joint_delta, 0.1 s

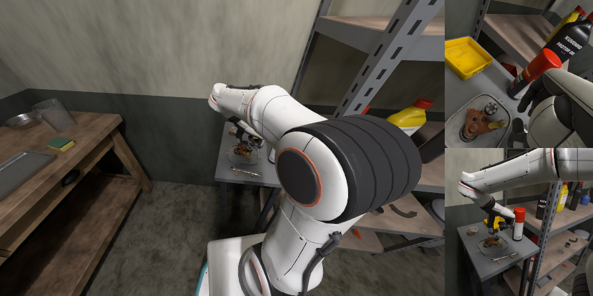R joints -11 2 109 -66 97 83, 518 -50 121, 1 1 -100, -5 -100 -1, 3, tips 24 49 154, 25 86 156, 9 61 105, -14 57 93, -30 55 84. Torso joints 477. Base. Camera 22 146 616, 71 -9 -70, -13 -99 0

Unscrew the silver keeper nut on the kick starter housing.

R506538486505525556498t500502499i500497499m500500500r500500499l500500499 B500500500
